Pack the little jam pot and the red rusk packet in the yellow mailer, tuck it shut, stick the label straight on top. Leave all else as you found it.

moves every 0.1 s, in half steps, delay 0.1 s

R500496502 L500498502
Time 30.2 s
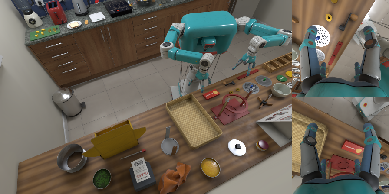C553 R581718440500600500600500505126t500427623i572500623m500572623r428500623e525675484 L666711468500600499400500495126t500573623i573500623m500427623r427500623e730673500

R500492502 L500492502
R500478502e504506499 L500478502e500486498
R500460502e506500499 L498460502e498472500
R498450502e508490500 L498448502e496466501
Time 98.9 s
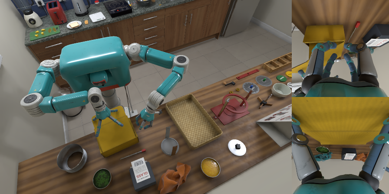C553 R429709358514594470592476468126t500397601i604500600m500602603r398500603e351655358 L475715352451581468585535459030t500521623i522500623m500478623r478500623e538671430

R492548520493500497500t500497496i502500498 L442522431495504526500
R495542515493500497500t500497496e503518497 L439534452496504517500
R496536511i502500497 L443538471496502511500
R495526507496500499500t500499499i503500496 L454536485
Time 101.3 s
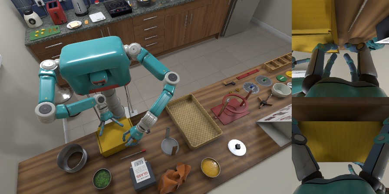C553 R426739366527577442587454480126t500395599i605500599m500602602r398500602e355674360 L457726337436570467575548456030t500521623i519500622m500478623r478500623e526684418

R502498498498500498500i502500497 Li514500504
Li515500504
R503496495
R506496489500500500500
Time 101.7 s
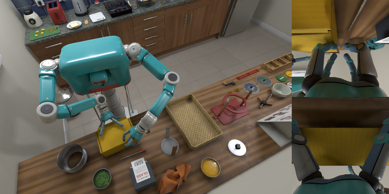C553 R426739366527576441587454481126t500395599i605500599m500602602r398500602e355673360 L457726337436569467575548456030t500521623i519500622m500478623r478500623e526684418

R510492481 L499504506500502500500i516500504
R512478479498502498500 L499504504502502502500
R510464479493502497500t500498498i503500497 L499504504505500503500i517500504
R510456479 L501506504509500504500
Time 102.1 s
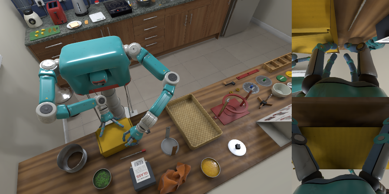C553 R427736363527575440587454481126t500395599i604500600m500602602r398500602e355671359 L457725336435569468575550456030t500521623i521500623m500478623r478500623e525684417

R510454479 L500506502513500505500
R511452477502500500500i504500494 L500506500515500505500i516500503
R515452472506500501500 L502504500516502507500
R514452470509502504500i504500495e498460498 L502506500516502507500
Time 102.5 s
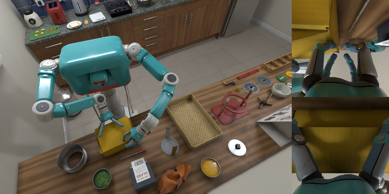C553 R429727358527576441587454480126t500395599i605500599m500602602r398500602e353665358 L457725335432569475572557461030t500521623i523500624m500478623r478500623e523684415

R516454468511502506500t500497496 L502506500516500507500
R516458468511500506500 L504506499516500507500
R514464470511500504500i505500494 L504504501514500507500i512500501
R510476481i505500493 L506494507511500506500i511500501
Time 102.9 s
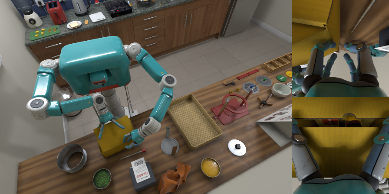C553 R431720353524582447589460477126t500395599i604500600m500602602r398500602e352659358 L458725334429568482569564467030t500521623i525500625m500478623r478500623e519685412

R505488493 L508484517i510500501
R502492498500502500500t500499499 L507472525502500502500i507500501
Ri505500493 L507468533i504500500
Rt500500499 L505470534i501500500
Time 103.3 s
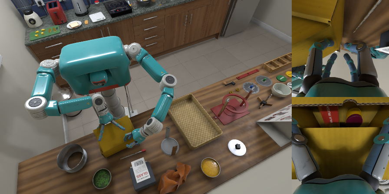C553 R432719352523583449589461476126t500396600i605500599m500602602r397500602e352658358 L459722338427567485568567470030t500521623i531500625m500478623r478500623e523683415

Rt500499499 L502474528i498500500
L500484518i497500500
Li496500499
Li496500499
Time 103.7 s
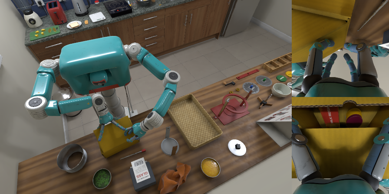C553 R432719351523583449589461476126t500396601i605500599m500602602r397500602e352658358 L460718343427567485568567470030t500521623i526500624m500478623r478500623e526681417

Ri505500492 Li497500499
Li497500499
Li498500500
Li498500500
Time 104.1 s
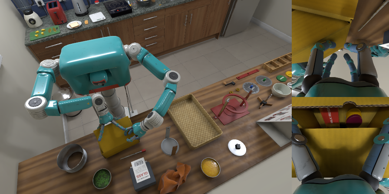C553 R432718351523583449589460476126t500396600i605500599m500602602r397500602e352658358 L460718342427567486568567470030t500521623i523500623m500478623r478500623e526681417

Ri505500492
R502494498495500497500 L501498504498498498500
R506484491486496493500 L500502508493496495500
R508476488478494491500 L499506515491494494500i501500500
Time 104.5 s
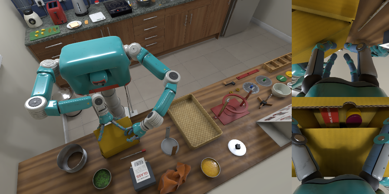C553 R433717350526580446588457479126t500396600i605500599m500603602r397500602e352658358 L460718343428568483569566470030t500521623i519500623m500478623r478500623e528681418

R505476493475498487500 L497508515491496496500
R502482500475500487500t500499499i505500492 L495510513491500496500i506500501
R499486504477500489500 L493512514491502494500i510500503
R498488509477500489500 L493512514489500494500i511500503
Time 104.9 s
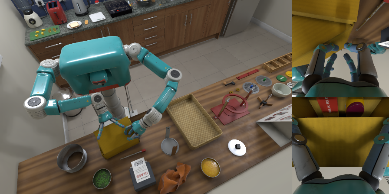C553 R433713349533567433584447489126t500396600i605500599m500603602r397500602e352658358 L459719345431569477572561466030t500521623i516500621m500478623r478500623e530681421

R496492511477502489500 L495512513489500494500i511500503
R495496513481502490500t500498497e513502501 L495514513491500494500i511500503
R494500511486500493500e509504504 L495514513491500494500i512500503
R494500511491500496500 L495514513491500494500i513500503
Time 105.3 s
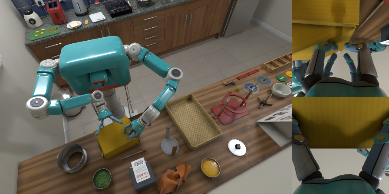C553 R432712352537554425581441497126t500395599i605500599m500603602r397500602e353659358 L458721346434569471574555461030t500521623i517500622m500478623r478500623e532681424

R493500514t500500499 L494516511491500496500i514500503
R490496521500502500500t500500499 L496514511489500496500i514500504
R488490529502502502500t500499499 L496514511489500494500i513500503
R483478536505500503500i502500497 L496514511489500494500i511500503
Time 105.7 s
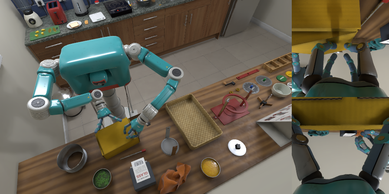C553 R431712355537554424580440497126t500398602i605500599m500603602r397500602e354659359 L458724348436569466576550458030t500521623i522500623m500478623r478500623e533681425

R481462537511500506500i501500499 L498514509491500494500
R479452527518502508500 L498514509493500495500
R479450509523502513500i501500499 L499512506495500497500i510500503
R478450492528500515500e461452500 L499508504
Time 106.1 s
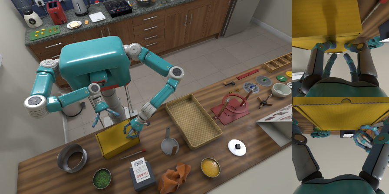C553 R426703361533565432584447489126t500396600i604500601m500603602r397500602e350653358 L457726349439569461578544455030t500521623i521500623m500478623r478500623e534682427

R477450487530500514500 L498498502
R479456488527500513500 L498484502
R484466491521500510500 L498466502i511500503
R489476496514500507500 L500462502i505500501
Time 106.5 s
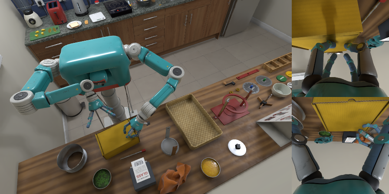C553 R422695359527579445588457481126t500396600i604500600m500603602r397500601e342645359 L457724349439569461578544455030t500521623i529500625m500478623r478500623e534680427

R494486501 Li494500498
Li491500497
hold
Li495500499
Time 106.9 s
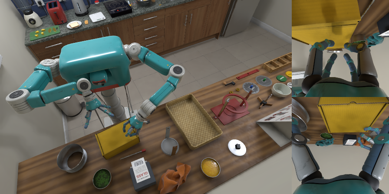C553 R421693359525582449589460479126t500395600i604500600m500603601r397500601e341644359 L457720349439569461578543455030t500521623i525500624m500478623r478500623e535678427

R493498497 L498484502t500508500i506500499m500492500r492500500
R479498490 L498462502t500509500i508500500m500491500r491500500
R464498483 L500446500497502497500
R450498476 L498444500490506490500
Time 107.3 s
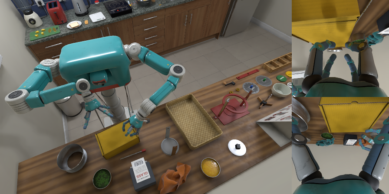C553 R418693357525582448589460479126t500395599i604500600m500603601r397500601e336644359 L457715349439569461578543455043t500528623i528500623m500472623r472500623e535675426

R443498471 L498452502484510483500
R440496470 L498464502483514477500
R440496470 L500476500480516474500
R440498468 L501484494480516472500
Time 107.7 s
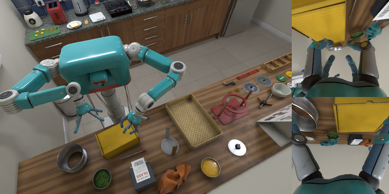C553 R405693351525582448589460479126t500395599i604500600m500603601r397500601e320645360 L457706349446572458579526444047t500530623i531500623m500470623r469500623e535669425

R440498468e428498519 L502492491482516471500
R440498470e431496523 L502504489482516473500
R440498470e436498526 L504514491482516473500
R440498470 L504514489484516471500
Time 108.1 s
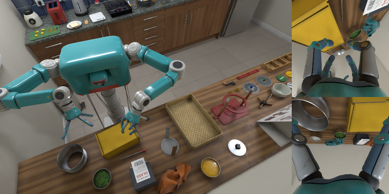C553 R392694343525582449589460479126t500395599i604500600m500603601r397500601e305645365 L458706346456576453574501433048t500530623i531500623m500469623r469500623e533666422

R447496472 L502514489485516470500
R459496478 L501512487485518470500
R473498487 L505512487486518472500
L507512486488518472500
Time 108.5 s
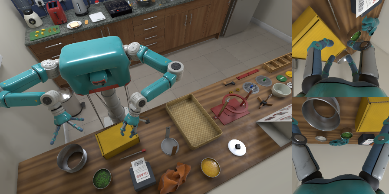C553 R381693338525582448589460479126t500395599i604500600m500604601r396500601e296645370 L459710343468579448560475424048t500530623i531500623m500469623r469500623e530665419

R498496500 L505510485487518470500
L504508483487518470500
L505506485489518470500e481484479
L507506484491516469500
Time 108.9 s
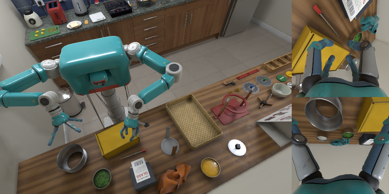C553 R381693337525582448589460479126t500395599i604500600m500604601r396500601e296645370 L461713339477581445544458420048t500530623i531500623m500469623r469500623e527663415

L504504483491518469500
L504504483493518469500
L506504482495518468500
L504504483496518470500
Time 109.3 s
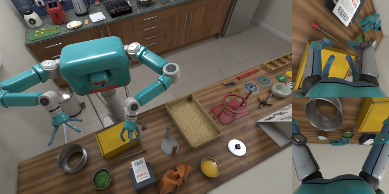C553 R381693337525582448589460479126t500395599i604500600m500604601r396500601e296645370 L462714335489581443521446419048t500530623i531500623m500469623r469500623e523661411

L506502482496518470500
L504504483495518468500
L506504482497518468500
L504504483500518469500
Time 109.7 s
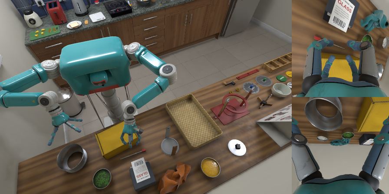C553 R381693337525582448589460479126t500395599i604500600m500604601r396500600e296645370 L464716331501581441496441419048t500530623i531500623m500469623r469500623e518659407

L506502482500516469500
L506504482499516467500
L504504483501518467500e469488480
L504504483503518469500e470484482
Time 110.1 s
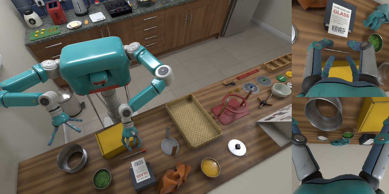C553 R381693337525582448589460479126t500395599i604500600m500604600r396500600e296645370 L465717326513579440472445422048t500530623i531500623m500469623r469500623e512657403

L505502485502516471500
L504502489501512477500
L503500493501508485500
L502498498
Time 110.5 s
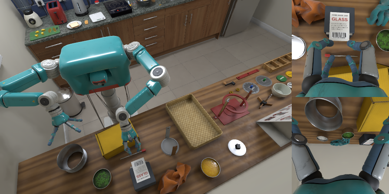C553 R381693337525582448589460479126t500395599i604500600m500604600r396500600e296645370 L467718323521577440453454425048t500530623i531500623m500469623r469500623e507655400

hold
hold
L502512491
L508530482
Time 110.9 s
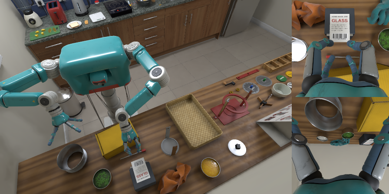C553 R381693337525582448589460479126t500395599i604500600m500604600r396500600e296645370 L467719322522576439452454425048t500530623i531500623m500469623r469500623e507656400

L511542473
L512546469
R498498502 L512540469
L511530473
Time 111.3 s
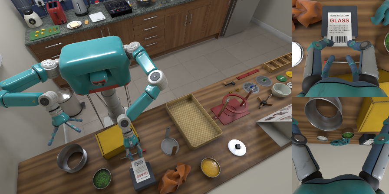C553 R381693337525582448589460479126t500395599i604500600m500604600r396500600e296645370 L469728316522577440452455425048t500530623i531500623m500469623r469500623e503664398

L509518476
L510508479
L507500484
L504498489
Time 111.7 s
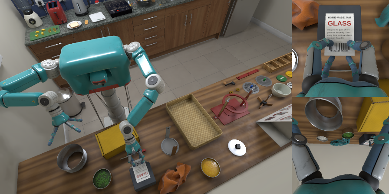C553 R381693337525582448589460479126t500395599i604500600m500604600r396500600e296645370 L472733310522577440452455425048t500530623i531500623m500469623r469500623e500667397

hold
L500496500
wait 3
L498494502t500496500i496500500m500504500r503500500
L498492502t500495500i495500500m500505500r504500500
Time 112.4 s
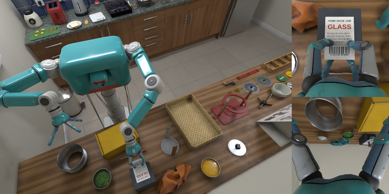C553 R381693337525582448589460479126t500395599i604500600m500604600r396500600e296645370 L472732309522577439452454425047t500530623i530500623m500470623r470500623e500667397

L500490502i495500500m500505500r504500500
L500490502t500495500i495500500m500505500r504500500
L498492502t500495500i495500500m500505500r504500500
L498492502i495500500m500505500r504500500
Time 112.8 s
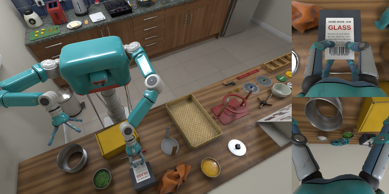C553 R381693337525582448589460479126t500395599i604500600m500604600r396500600e296645370 L472731309522577439452454425036t500524623i525500623m500475623r474500623e500666397

L500490502t500495500i495500500m500505500r504500500
L500490502t500496500i495500500m500505500r504500500
L498492502t500495500i495500500m500505500r504500500
L498492502t500495500i495500500m500505500r504500500
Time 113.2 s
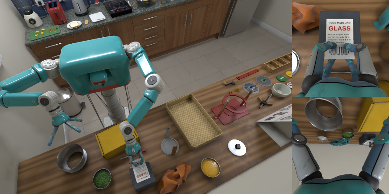C553 R381693337525582448589460479126t500395599i604500600m500604600r396500600e296645370 L472730309522577439452454425025t500519623i520500623m500480623r478500623e500665397

L500490502t500495500i495500500m500505500r504500500
L500490502t500495500i494500500m500505500r504500500
L500492502t500495500i494500500m500506500r504500500
L500492502t500495500i494500500m500506500r505500500
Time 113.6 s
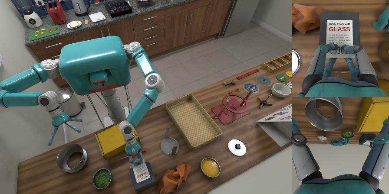C553 R381693337525582448589460479126t500395599i604500600m500604600r396500600e296645370 L472729309522577439452454425014t500513623i514500624m500486624r482500623e501665397

L500488502t500495500i494500499m500506499r505500500
L500482500t500495500i494500499m500506499r505500500
L500478498t500495500i494500500m500506500r505500500
L500472498i495500500m500506500r505500500
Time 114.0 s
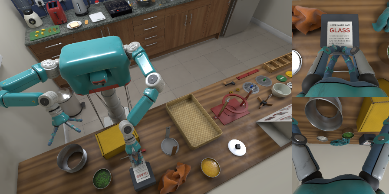C553 R381693337525582448589460479126t500395599i604500600m500604600r396500600e296645370 L472726309522577440452454425004t500508624i509500624m500491624r488500623e501663397

L500466498t500500499i499500499m500507499r505500500
L500462498m500503498r505500500
L498456502
L497450507t500494497i491500496m500509495r506500496
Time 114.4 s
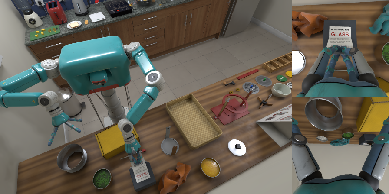C553 R381693337525582448589460479126t500395599i604500600m500604600r396500600e296645370 L472720308522577439452454425002t500508624i508500624m500492625r491500624e502659397

L499448506t500490496i486500494m500514493r510500494
L499452506i487500494r509500494
L499460504
L499470504
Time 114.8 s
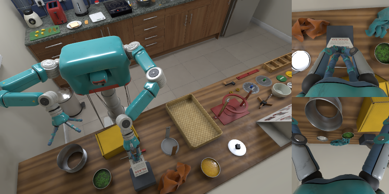C553 R381693337525582448589460479126t500395599i604500600m500604600r396500600e296645370 L472709309522576439452454425000t500506624i507500624m500493624r492500623e503654398

L498482502e498488500
Le496490499
Li487500493r509500495
Lt500491495m500514492r510500494
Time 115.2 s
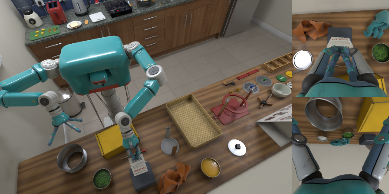C553 R381693337525582448589460479126t500395599i604500600m500604600r396500600e296645370 L472707309522577439452454425000t500506624i507500624m500493625r492500623e503652398

L497494505i486500492
L487482517500498500500
L476466530500496500500
L459456548500494500500t500490495i485500492m500515492
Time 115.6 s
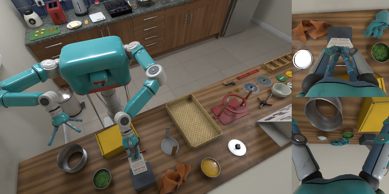C553 R381693337525582448589460479126t500395599i604500600m500604600r396500600e296645370 L469703312523577440453454424000t500506624i507500624m500493625r492500623e503649399

L444456563502494500500t500490494i485500491
L435466571502492500500m500515491r511500494
L432480576500492500500
L431492578500492500500t500490494i484500490
